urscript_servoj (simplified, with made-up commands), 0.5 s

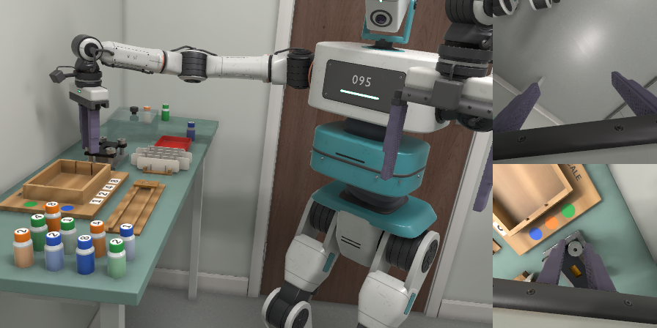R joints 80 57 -64 49 -106 100 -7, 522 -562 62, 0 0 -100, -6 -100 0, 33. L joints -36 134 49 95 124 -90 36, 445 294 229, 0 0 -100, 0 100 0, 128. Torso joints 326. Base. Camera 1091 481 457, -71 -61 -34, -67 74 9
right: servoj([1.3920, 0.9896, -1.1124, 0.8605, -1.8532, 1.7383, -0.1178])
right: rq_move(189)
left: servoj([-0.6232, 2.3320, 0.8511, 1.6633, 2.1682, -1.5760, 0.6227])
left: rq_move(0)
set_torso([0.326])
set_base([0.000, 0.000, 0.0000])

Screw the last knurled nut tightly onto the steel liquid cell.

right: servoj([1.4186, 0.9905, -1.1657, 0.8466, -1.8180, 1.7241, -1.3049])
left: servoj([-0.6238, 2.3320, 0.8510, 1.6624, 2.1681, -1.5759, 0.6219])
set_base([0.000, 0.000, -0.0003])
